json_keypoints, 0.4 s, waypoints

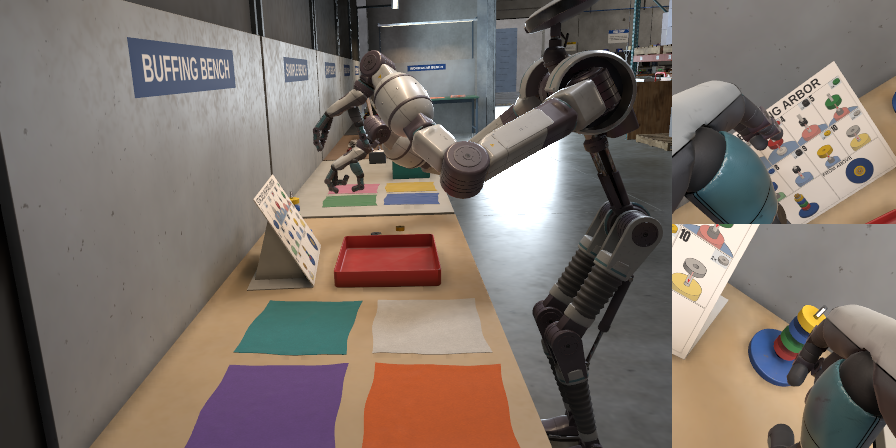R 802 -140 166, 2 -1 -100, 100 0 2, 27, tips 24 25 133, 24 92 138, 9 54 92. L 776 151 376, 0 0 -100, -100 0 0, 119, tips 22 14 152, 30 -130 154, 6 -130 154. Base. Camera 614 2005 586, 10 -96 -24, -99 -9 -5
{"right": {"points": [799.5, -138.6, 285.8, 778.5, -140.3, 165.3, 825.6, -140.3, 166.3], "thumb": [24.2, 25.4, 133.0], "index": [24.3, 91.6, 138.0], "middle": [8.6, 54.3, 92.1]}, "left": {"points": [776.4, 150.4, 495.6, 706.8, 150.5, 375.7, 845.8, 150.6, 375.6], "thumb": [21.6, 13.6, 151.9], "index": [29.9, -129.6, 153.6], "middle": [5.8, -130.1, 154.5]}, "base": [0.0, 0.0, 0.000]}

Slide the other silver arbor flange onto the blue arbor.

{"right": {"points": [746.1, -137.7, 240.4, 724.0, -138.7, 120.1, 770.7, -138.4, 120.6], "thumb": [24.1, 26.7, 134.2], "index": [24.6, 89.9, 136.8], "middle": [8.7, 54.3, 90.9]}, "left": {"points": [776.3, 150.4, 495.6, 706.8, 150.6, 375.6, 845.8, 150.7, 375.6]}, "base": [-0.1, -0.1, 0.000]}
